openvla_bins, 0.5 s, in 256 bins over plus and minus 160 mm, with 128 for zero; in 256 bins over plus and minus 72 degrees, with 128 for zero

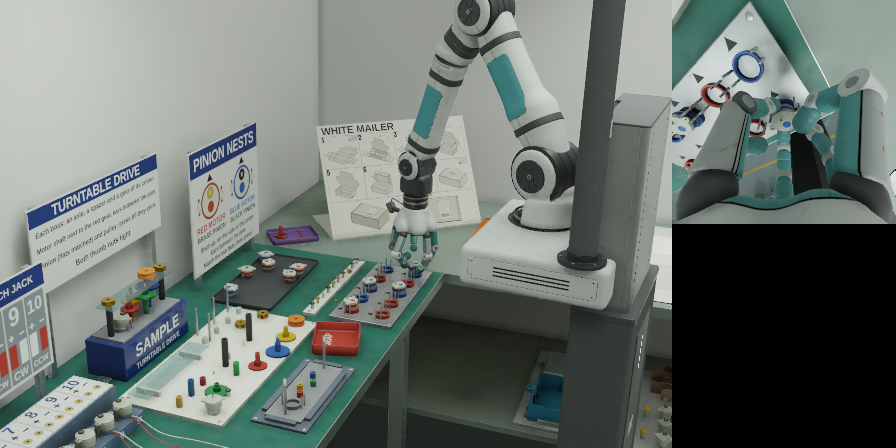R 188 97 2165, 0 94 35, 93 13 -35, 28, tips 0 -21 147, 26 -8 109, 13 18 147, -13 18 147, -26 -8 109. Camera 885, 0 -94 -35

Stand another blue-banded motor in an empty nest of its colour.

128 132 130 128 128 128 43 128 126 129 128 128 128 130 132 128 125 133 129 128 128 128
